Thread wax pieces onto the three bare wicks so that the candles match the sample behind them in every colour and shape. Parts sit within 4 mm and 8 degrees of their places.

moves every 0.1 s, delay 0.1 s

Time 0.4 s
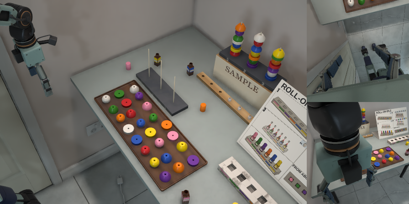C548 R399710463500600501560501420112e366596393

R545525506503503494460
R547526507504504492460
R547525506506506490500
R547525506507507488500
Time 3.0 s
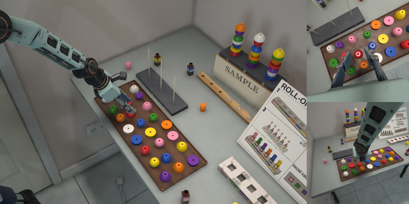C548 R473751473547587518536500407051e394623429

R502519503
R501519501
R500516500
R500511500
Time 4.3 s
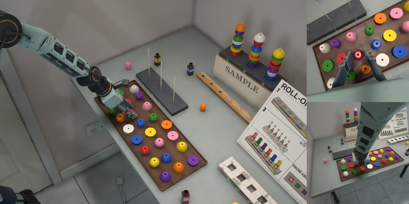C548 R474762474547587518536500407038e396632435

hold
R500495500
R500487500
R500478501
R502471505
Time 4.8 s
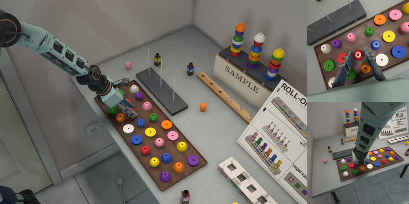C548 R474759474547587518536500407038e395630434

R505466513500499500500
R509465525500496500500
R512467534500494501500
R514468538500491500500
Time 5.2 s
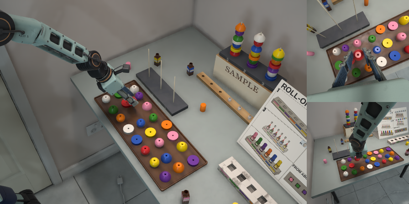C548 R476745480546586519539500408038e396623426

R515470539500489500500
R514471540501488500500
R514471540501488500500
R514471540501488500500
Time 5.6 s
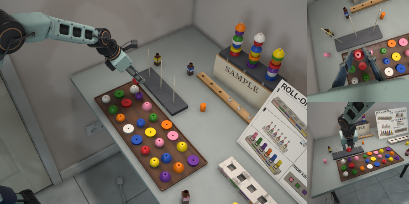C548 R483731497542587526552500415038e404626422

R514471540501489500500
R514473539501491500500
R513476534500494499500
R511479529501496499500
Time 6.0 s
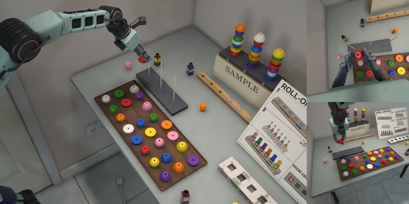C548 R488718514537587532565500424038e411635424

R508483523
R506487517
R504491512
R503495508
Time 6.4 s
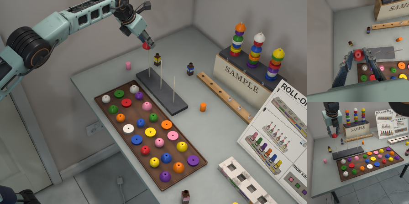C548 R492711524536587534568500427038e413646431

R502497504
R501499502
hold
hold
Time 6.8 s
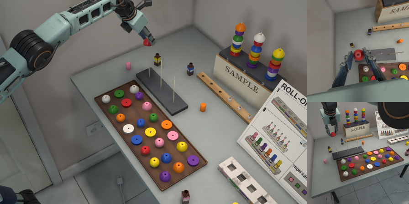C548 R493709526536587534568501427038e413650434

hold
R500499500
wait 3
R500507501
R500515502
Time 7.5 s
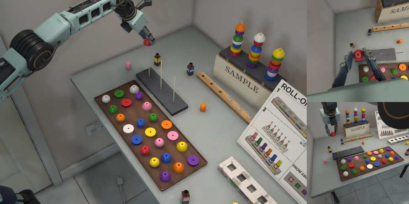C548 R493709527537586535568501427038e413650434

R500518502
R500516501
R500512500
R501509500
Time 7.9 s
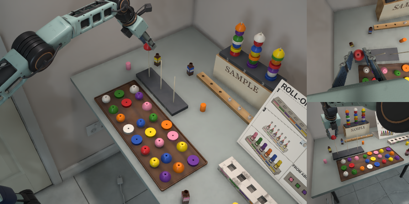C548 R493716527536587534568500427038e413652434

R500513499
R500520499
R500531500
R500542500
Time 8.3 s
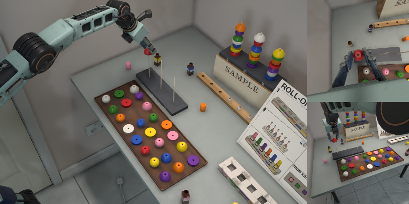C548 R493723527537586534568500427038e414653434

R499548500
R499547501e507521502
R500542500e507522502
R500537500
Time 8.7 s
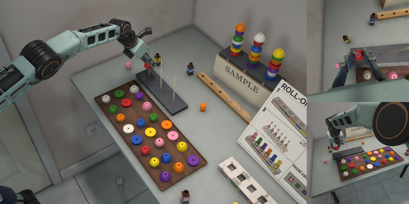C548 R493744527537587534568500426038e416660435

R499529500
R500522500
R500515500
R499509500500500500514
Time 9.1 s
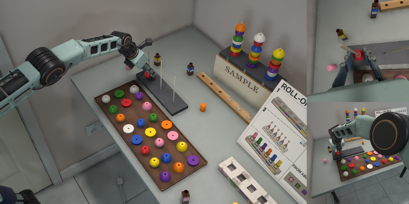C548 R493756527537586534568500426038e417668437

hold
R500501500
hold
R500500500
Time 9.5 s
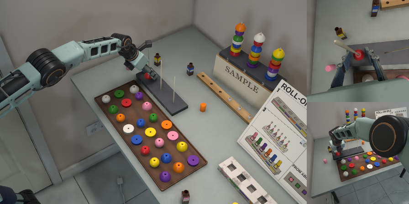C548 R493758527537586534568500426052e417669437

hold
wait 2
R500492500
R500484499
R497479495
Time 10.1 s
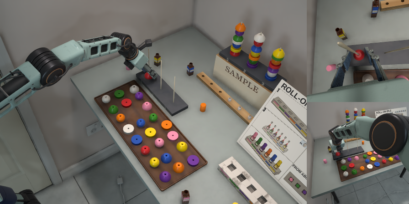C548 R493755527537586534568500426052e417669437

R494481488
R494483475499501500500
R495486461499503501500
R503490453500507501500
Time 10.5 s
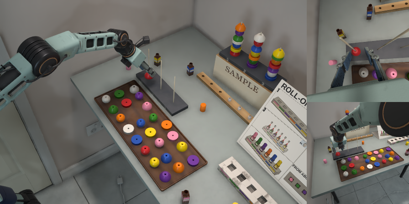C548 R491748519538586533567500426052e416655433

R512494450500511500500
R519498451499514501500
R524499454499516501500
R526499457499517500500
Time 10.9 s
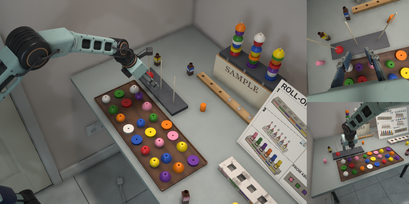C548 R497745498542586527553500415052e415641425

R526500459500517500500
R525499462500518500500
R525500462499518500500
R523501465499518500500
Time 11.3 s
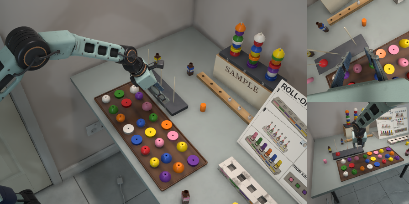C548 R508745480548587515528501404052e416639423

R523501463499518499500
R521501461499518499500
R521502459500518500500
R520503457500518500500e509507493
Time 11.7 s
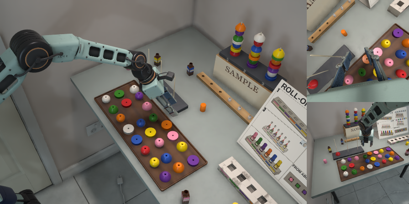C548 R518746463550587501501500400052e417642423

R519503454499517499500
R517504451499516499500
R515505451500514500500
R515506452500511500500
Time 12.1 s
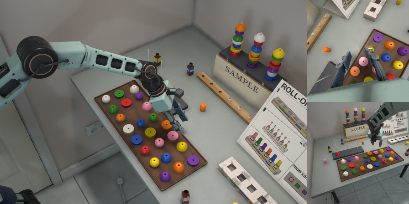C548 R526747443549587488476500403052e421645420

R515506454499508500500
R513506461500505500500
R511505469500502500500
R508504477
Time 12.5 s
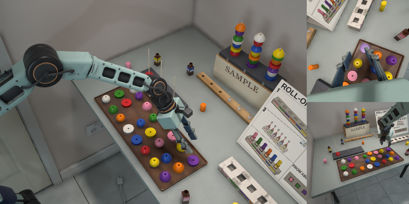C548 R532750424547587483466500406052e426646414

R506503484
R504502489
R503501494
R501500497
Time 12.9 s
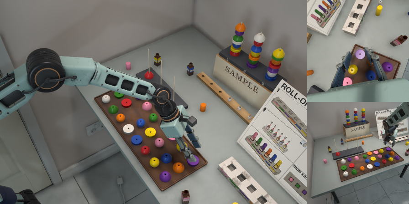C548 R534751417547587483466500406052e428647410

hold
R501499499
hold
hold
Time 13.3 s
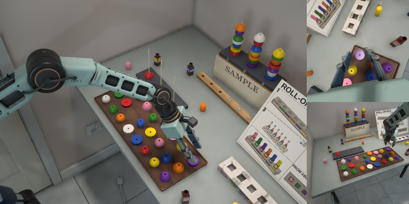C548 R535751417547587483466500406052e428647409

hold
R500504499
R501509498
R501515498
R500519499
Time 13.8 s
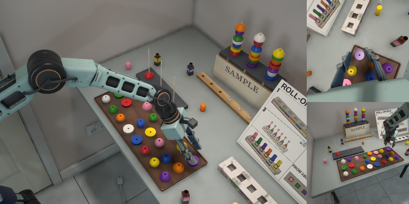C548 R535753416547587483466500406052e429648409

R499518500
R500513501
R500509500
R500506500
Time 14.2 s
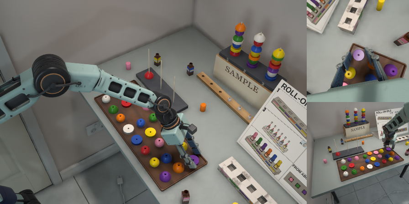C548 R535760416547587483466500406052e430653410

hold
hold
R500500500500500500486
hold
